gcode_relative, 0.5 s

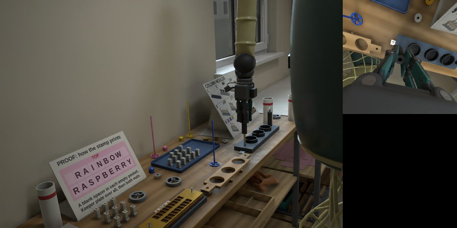R 419 -505 151, 3 -1 -100, -22 -98 0, 17. Camera 140 784 558, 42 -87 -27, -91 -41 -8

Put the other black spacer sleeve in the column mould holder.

G91 G1 X0.8 Y0.6 Z-55.0 A0.0 B0.0 C0.0 S9.0
